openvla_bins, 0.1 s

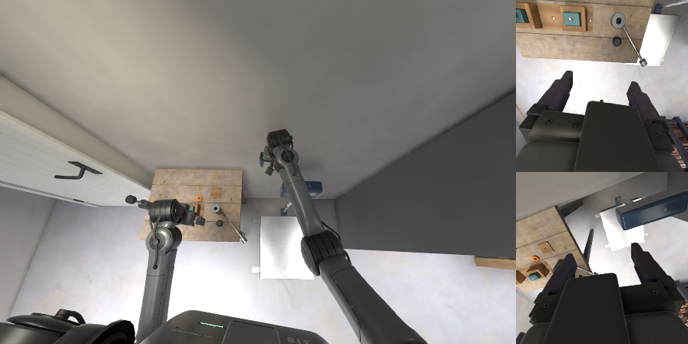R 71 -31 830, 0 36 93, 99 14 -5, 94. L -271 192 743, 0 36 93, 99 14 -5, 94. Base. Camera 1076, 0 -36 -93

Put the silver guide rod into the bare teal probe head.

128 128 128 128 128 128 255 128 128 128 128 128 128 255 132 112 122
